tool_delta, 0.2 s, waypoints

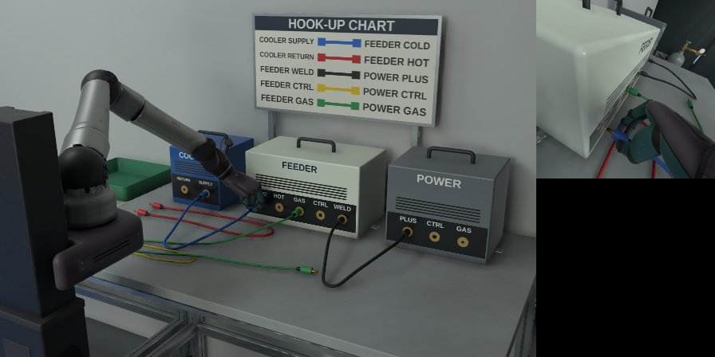R -58 665 1767, 14 94 30, 91 -1 -41, 12, tips 15 32 124, 24 59 126, 7 59 125, -10 43 56, -22 41 51. Base. Camera 1547, -1 31 95, 100 2 0

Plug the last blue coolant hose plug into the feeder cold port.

R511501504499502502488t501525490i497487495m499490495r500500500l501499501 B500500500
